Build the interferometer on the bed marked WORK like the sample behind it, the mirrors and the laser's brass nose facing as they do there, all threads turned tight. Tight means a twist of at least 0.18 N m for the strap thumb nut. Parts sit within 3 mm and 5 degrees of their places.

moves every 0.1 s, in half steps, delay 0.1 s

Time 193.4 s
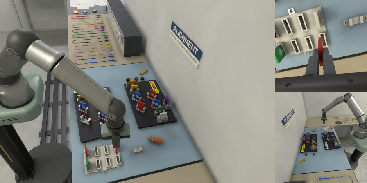C542 R489682368501600499600499500007e414575393

R459480547500562500500
R456488550500562500500
R454496551500562500500
R456502550501562502500
R456504550501564502500
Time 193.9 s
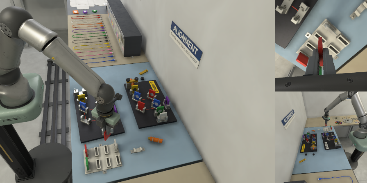C542 R477678382500600499582499443007e407565406

R455506549500564500500
R453508549500562500500
R453510549500562500500
R456512550500562500500
R456512550503562501500
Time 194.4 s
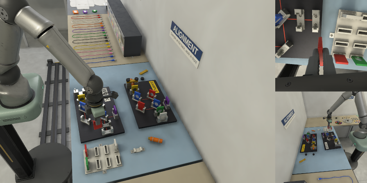C542 R463681397500600499529499404007e402559417

R455512549501562502500
R455512549500564500500
R456512550500562500500
R456516550501558502500
R459520547501550502500
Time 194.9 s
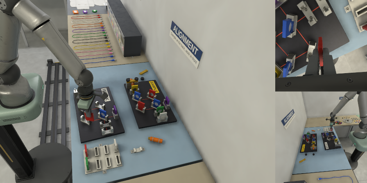C542 R452684410500600500476500403007e397555426

R468524536500532500500
R480524521500512500500
R491514511
R497504503
hold
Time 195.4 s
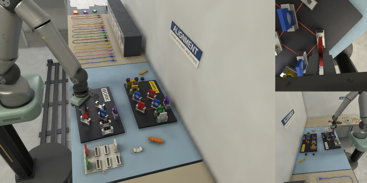C542 R446689417499600500457499410007e397555428

hold
hold
R500504500
R498508501
R498510501
